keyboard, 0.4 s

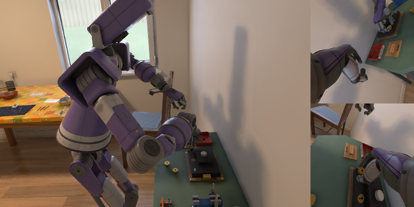R 133 626 933, 0 100 -1, 43 1 91, 31, tips 15 24 124, 24 69 125, 6 70 125, -10 40 66. L 118 549 1210, 34 94 6, -71 22 67, 10, tips 18 -29 107, 18 -64 108, 6 -44 74, -10 -41 66. Base. Camera 686, -2 38 92, 100 6 0

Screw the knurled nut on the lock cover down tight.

R> d2 q45 x1
